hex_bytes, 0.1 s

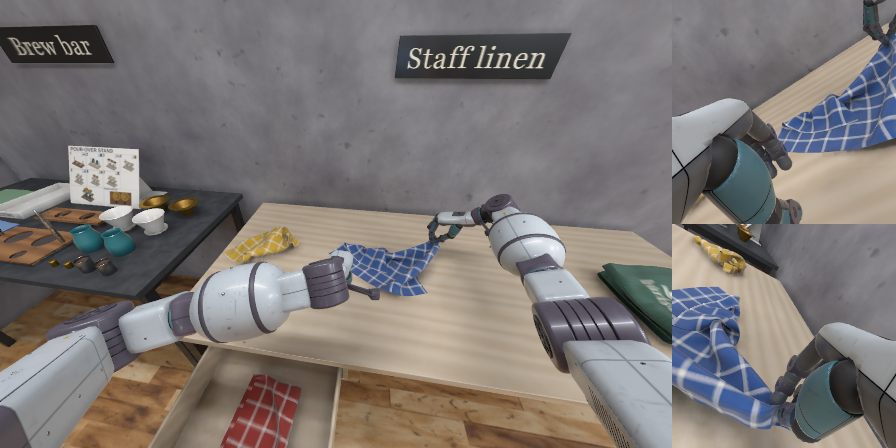R 409 583 706, -17 98 13, -78 -21 60, 0, tips 17 55 150, 32 67 154, 5 68 154. L 20 540 451, 3 98 22, -11 22 -97, 38, tips 21 -29 153, 30 -87 155, 6 -87 154. Base. Head 9 35. Camera 1465, 0 58 81, 100 0 0

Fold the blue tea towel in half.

7F180B8058088047E5FFF8008008008008008008008008008317F580C7F47FA7D1AF0800800800800800800800800800800800800800800
